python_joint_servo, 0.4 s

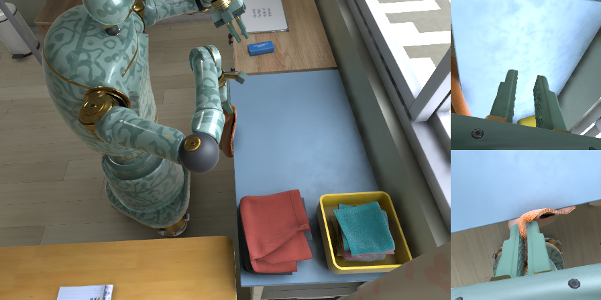R joints 115 36 -87 128 123 -115 -50, 453 -116 931, 27 -1 -96, -1 -100 1, 6. L joints 85 37 -40 126 124 -137 29, 512 140 1012, 46 -28 -85, 88 0 48, 20. Torso joints 193. Base. Camera 464 -781 1695, -3 55 -83, 100 -3 -6
right.servo_j([1.999, 0.627, -1.511, 2.239, 2.155, -2.006, -0.866])
right.gripper.move(0.006)
left.servo_j([1.490, 0.641, -0.699, 2.193, 2.156, -2.383, 0.507])
left.gripper.move(0.020)
torso.move(0.193)
base.move(0.000, 0.000, 0.000)

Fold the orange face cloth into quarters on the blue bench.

right.servo_j([1.967, 0.639, -1.497, 2.176, 2.122, -2.010, -0.942])
right.gripper.move(0.003)
left.servo_j([1.515, 0.623, -0.814, 2.252, 2.124, -2.386, 0.621])
left.gripper.move(0.050)
